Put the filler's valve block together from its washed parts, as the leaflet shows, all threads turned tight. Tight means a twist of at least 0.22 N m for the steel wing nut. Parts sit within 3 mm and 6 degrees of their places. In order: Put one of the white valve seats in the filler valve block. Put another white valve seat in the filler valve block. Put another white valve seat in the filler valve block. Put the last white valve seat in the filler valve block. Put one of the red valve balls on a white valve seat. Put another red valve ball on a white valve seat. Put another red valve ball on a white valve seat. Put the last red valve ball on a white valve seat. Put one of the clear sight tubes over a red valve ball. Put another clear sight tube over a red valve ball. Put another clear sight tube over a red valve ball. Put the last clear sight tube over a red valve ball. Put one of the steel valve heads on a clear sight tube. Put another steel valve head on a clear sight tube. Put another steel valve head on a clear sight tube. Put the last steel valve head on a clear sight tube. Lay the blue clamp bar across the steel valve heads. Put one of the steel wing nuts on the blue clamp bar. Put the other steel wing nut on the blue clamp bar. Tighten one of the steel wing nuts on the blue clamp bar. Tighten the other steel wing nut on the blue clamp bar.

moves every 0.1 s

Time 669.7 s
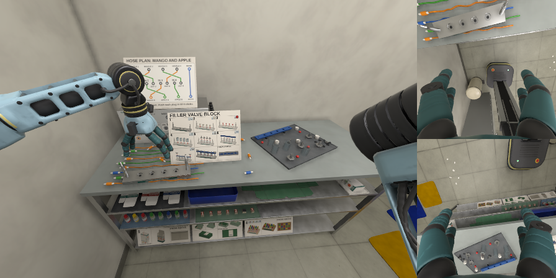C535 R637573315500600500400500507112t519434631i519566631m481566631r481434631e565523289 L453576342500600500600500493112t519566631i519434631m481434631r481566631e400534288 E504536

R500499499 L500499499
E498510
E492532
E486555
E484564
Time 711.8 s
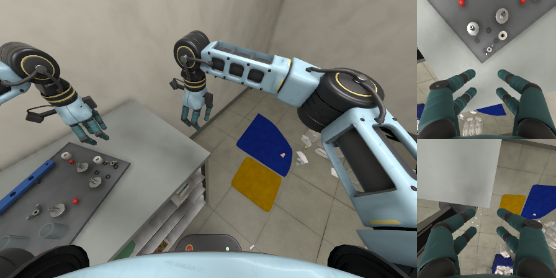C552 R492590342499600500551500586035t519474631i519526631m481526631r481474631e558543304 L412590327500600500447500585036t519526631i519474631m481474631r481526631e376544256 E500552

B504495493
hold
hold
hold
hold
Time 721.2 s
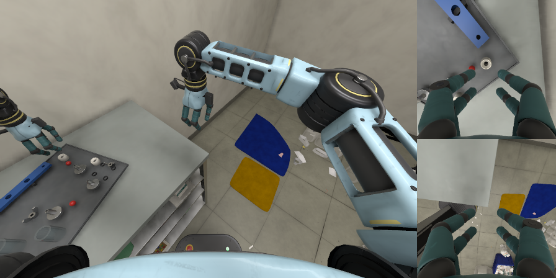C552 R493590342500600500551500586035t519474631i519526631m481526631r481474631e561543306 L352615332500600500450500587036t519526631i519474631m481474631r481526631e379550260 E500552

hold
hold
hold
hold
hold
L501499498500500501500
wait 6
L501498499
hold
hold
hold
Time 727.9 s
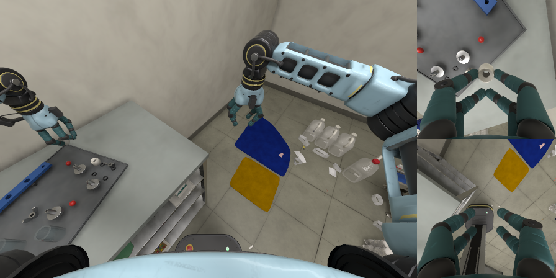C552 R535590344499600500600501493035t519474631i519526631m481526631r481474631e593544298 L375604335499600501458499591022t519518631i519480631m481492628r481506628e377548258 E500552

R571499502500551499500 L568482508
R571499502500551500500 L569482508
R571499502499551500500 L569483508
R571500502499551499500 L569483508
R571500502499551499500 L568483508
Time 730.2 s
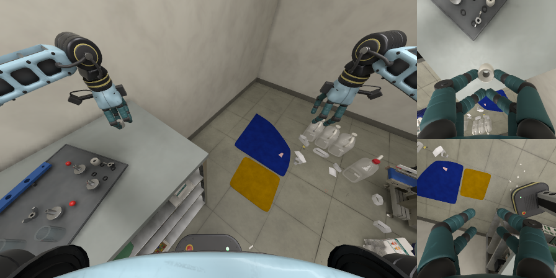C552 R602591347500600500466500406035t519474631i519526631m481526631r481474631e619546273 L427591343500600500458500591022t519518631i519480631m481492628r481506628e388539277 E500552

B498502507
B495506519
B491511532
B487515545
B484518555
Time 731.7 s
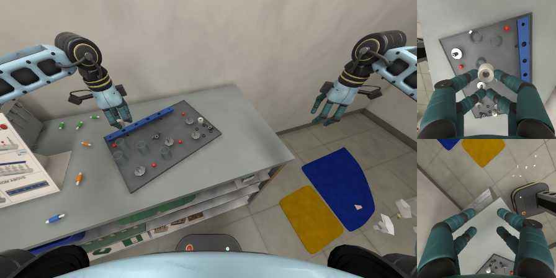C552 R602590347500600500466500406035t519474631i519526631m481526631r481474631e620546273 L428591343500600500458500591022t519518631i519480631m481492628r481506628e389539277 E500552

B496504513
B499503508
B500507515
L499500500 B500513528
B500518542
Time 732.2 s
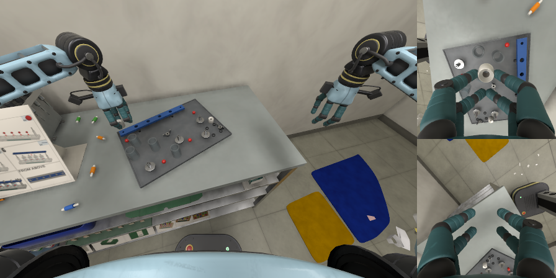C552 R601591347499600500466500406035t519474631i519526631m481526631r481474631e619546271 L427590342499600500458500591022t519518631i519480631m481492628r481506628e388539278 E500552

B499523553
B498528562
B497531568
B497532572
B497532574
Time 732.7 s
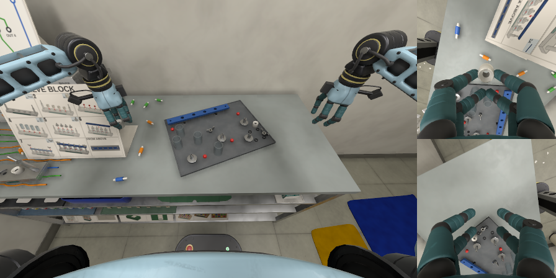C552 R602591347500600500466500406035t519474631i519526631m481526631r481474631e622546269 L427591342499600500458500591022t519518631i519480631m481492628r481506628e391539280 E500552

B498531572
B498529567
B498526559
B498522550
B499517539
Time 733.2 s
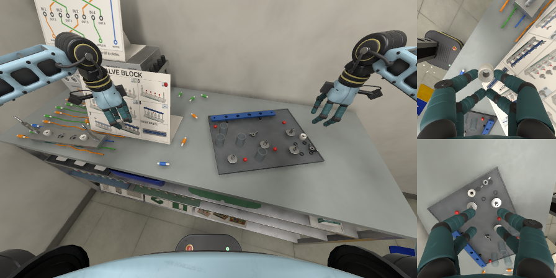C552 R602590347500600500466500406035t519474631i519526631m481526631r481474631e622546271 L428591342500600500458500591022t519518631i519480631m481492628r481506628e390539278 E500552

B500511526
B500505512
hold
hold
hold
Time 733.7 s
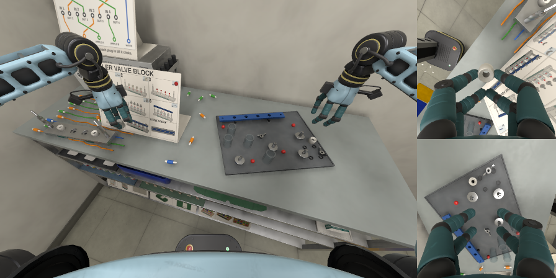C552 R602591347500600500466500406035t519474631i519526631m481526631r481474631e619546273 L427590343499600500458500591022t519518631i519480631m481492628r481506628e387539277 E500552

hold
hold
hold
hold
hold
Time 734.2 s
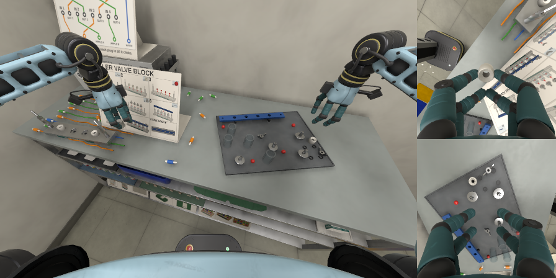C552 R602591347500600500466500406035t519474631i519526631m481526631r481474631e619546273 L427591343499600500458500591022t519518631i519480631m481492628r481506628e388539277 E500552

R510509500
R520519502
R533532505
R541539506
R544542506
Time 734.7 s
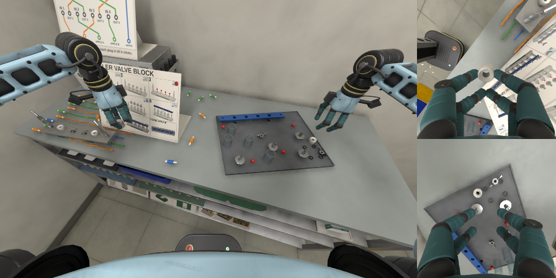C552 R614603349500600499466499406036t519474631i519526631m481526631r481474631e619549273 L427591343500600500458500591022t519518631i519480631m481492628r481506628e388539277 E500552

R542540505
R533532504
R524523502
R513513501
hold
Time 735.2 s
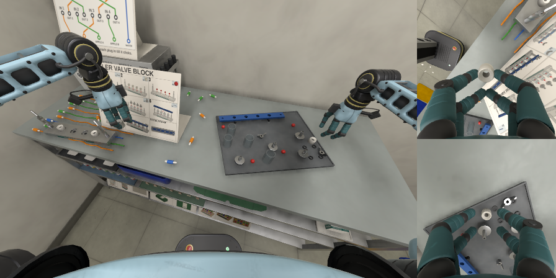C552 R626614351500600500466499406036t519474631i519526631m481526631r481474631e618553275 L427591342499600500458500591022t519518631i519480631m481492628r481506628e388539277 E500552

hold
hold
hold
R500499499
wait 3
R498509498
R497520498
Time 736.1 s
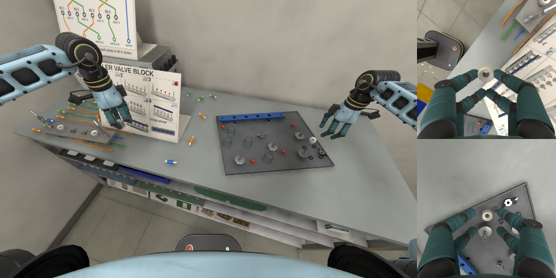C552 R627616351500600500466500406036t519474631i519526631m481526631r481474631e618554275 L427591343499600500458500591022t519518631i519480631m481492628r481506628e388539277 E500552

R498529499
R499532499
R500529499 Lt500492498i500515495
R500523499
R499514499
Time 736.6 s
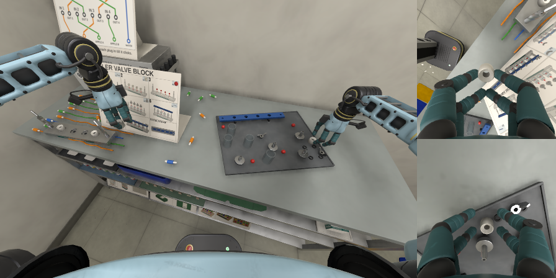C552 R626629351500600500466500406036t519474631i519526631m481526631r481474631e616558277 L427591342499600500458500591022t519519631i519480631m481492628r481506628e388539277 E500552

R499507498t500506500i500494500m500494500r500505500
R499503498t500505500i500497500m500496500r500504500
R500501498t500505499i500493498m500493499r500506499
R500500499t500504500i500495500m500496500r500504500
Rt500505500i500495500m500495500r500504500
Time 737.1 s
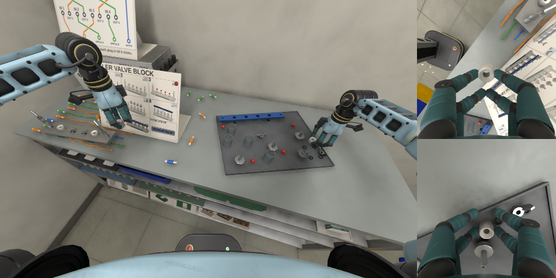C552 R626631351500600500466500406024t519480631i519520630m481521631r481479630e616559277 L427591343499600500458500591022t519519631i519480631m481492628r481506628e388539277 E500552

Rm500501501r500499501
Rt500501500i500499500m500499500r500500501
Rt500502499i500496499m500494498r500505499
Rt500505498i500491497m500488496r500511497
Rt500507497i500489495m500486495r500513495
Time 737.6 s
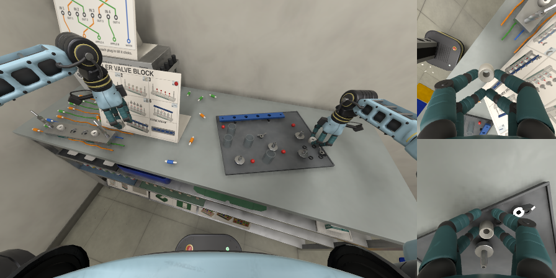C552 R626631351500600500466500406013t519485630i519514630m481519631r481480631e616559277 L427591343499600500458500591022t519519631i519480631m481492628r481506628e388539277 E500552

Rt500505498
Ri500495498
Ri500498500
R500497499 L502499499500501500500
R500484499 L514499501500506500500
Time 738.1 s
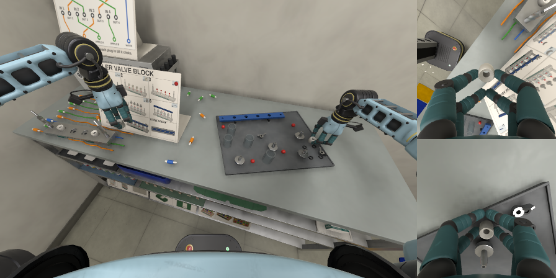C552 R626631351500600500466500406000t519490628i519506627m481519631r481480631e616559277 L428590343499600500459500591022t519519631i519480631m481492628r481506628e388539277 E500552

R499468498 L530500504500513499500
R497450498 L549500507500521499500
R492440498500498500500 L563499508500526499500
R474445497500489500500 L571498509501529500500
R452457495499478500500 L572499510501529500500
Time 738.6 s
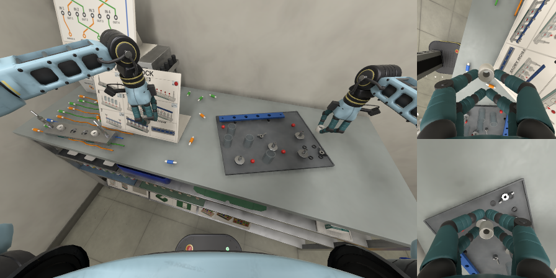C552 R621609351501600501473501404000t519490628i519506627m481519631r481480631e619553274 L453590347499600500493500600022t519519631i519480631m481492628r481506628e399537288 E500552

R436472494499465500500e499489502 L570499510501530499500e549495532
R428481493499455501500e495491508 L565500509500529499500
R425486493499450501500 L552499507501526499500
R424488492499448501500 L538499504501521499500
R423488492499448501500 L521499502501513499500
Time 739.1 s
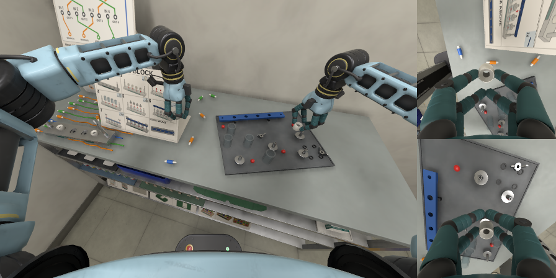C552 R589601348501600500543500409000t519490628i519506627m481519631r481480631e617549276 L477590350499600499533501594022t519519631i519480631m481492628r481506628e418536300 E500552

R423488492500448501500
R423488492500448501500
R423488492500448501500
R424489492499448500500e469491530
R425489493499448500500e464490531
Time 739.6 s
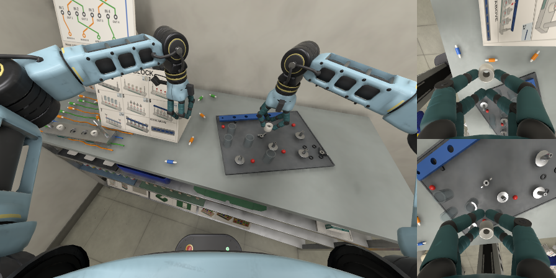C552 R555596345501600500595499469000t519490628i519506627m481519631r481480631e607547287 L479590351500600500535500594022t519519631i519480631m481492628r481506628e420536300 E500552

R425488492500448501500e460493531
R425488492500448501500e458495528
R428489492500448501500
R434490493500450501500
R447492494500456501500
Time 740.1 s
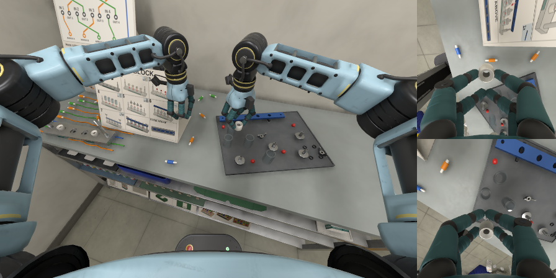C552 R523591343501600500588499547000t519490628i519506627m481519631r481480631e589544299 L479590350500600500535500594022t519519631i519480631m481492628r481506628e421536300 E500552

R461494495500464501500
R478497497500478501500
hold
hold
hold
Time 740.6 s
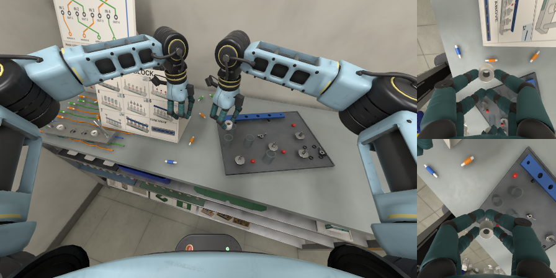C552 R516590342500600500573500568000t519490628i519506627m481519631r481480631e581543302 L479590350500600500535500594022t519519631i519480631m481492628r481506628e420536300 E500552

hold
hold
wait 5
B501504501
B504512502
R498499499 B506520504
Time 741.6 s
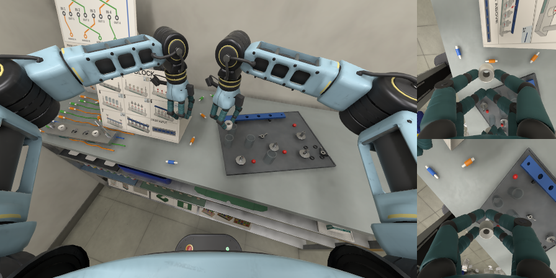C552 R515590342499600500573500568000t519490628i519506627m481519631r481480631e579543303 L478590351500600500535500594022t519519631i519480631m481492628r481506628e419536301 E500552

B508528506
B511535508
B513542509
B515549510
B516554511
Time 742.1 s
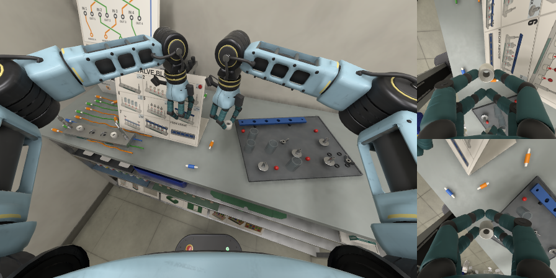C552 R515590342500600500573500568000t519490628i519506627m481519631r481480631e580543303 L478590351500600500535500594022t519519631i519480631m481492628r481506628e420536300 E500552

B517558512
B519562513
B520565513
B520566514
B520566514
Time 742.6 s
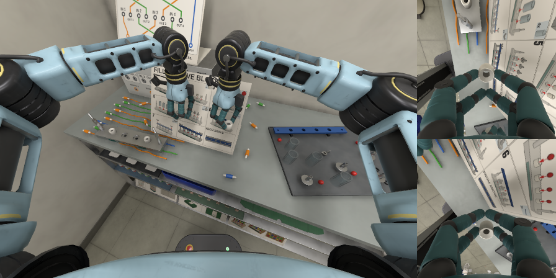C552 R516590342500600500573500568000t519490628i519506627m481519631r481480631e581543302 L479590350500600500535500594022t519519631i519480631m481492628r481506628e420536300 E500552

B519566514
B519564513
B519562513
B518558512
B516554511
